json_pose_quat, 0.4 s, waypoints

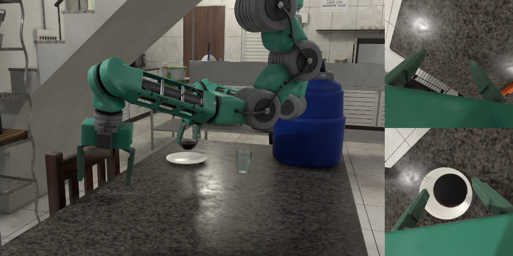R 402 -352 879, 35 -15 -93, -39 -92 0, 100. L 333 463 974, 15 -8 -99, -94 -33 -12, 104. Base. Camera -136 1231 1283, 30 -93 -21, -95 -31 1
{"right": {"position": [0.402, -0.352, 0.879], "rotation": [0.038, 0.961, -0.197, 0.189], "gripper": 0.100}, "left": {"position": [0.333, 0.463, 0.974], "rotation": [0.013, -0.811, 0.578, -0.084], "gripper": 0.104}, "base": [0.000, 0.000, 0.000]}

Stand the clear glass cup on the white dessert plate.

{"right": {"position": [0.389, -0.318, 0.865], "rotation": [0.036, 0.963, -0.187, 0.190], "gripper": 0.091}, "left": {"rotation": [0.013, -0.811, 0.578, -0.085]}}
